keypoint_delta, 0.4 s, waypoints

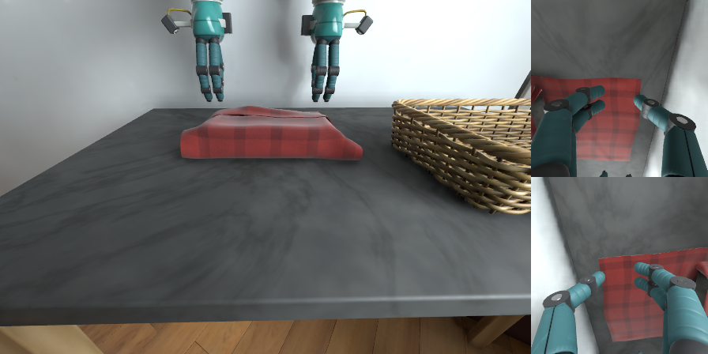R 115 82 488, 1 100 -3, -1 -3 -100, 40, tips 0 -29 145, 12 28 146, -12 29 146. L -104 80 483, 1 100 -2, 0 2 100, 40, tips 0 29 145, 12 -28 146, -12 -28 146. Base. Head 0 32. Camera 136, 0 52 85, 100 0 0

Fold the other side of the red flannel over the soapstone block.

R497537498500500505501500496t500500500i500500500m500500500 L494540500500500505500499496t500501500i500499500m500500500
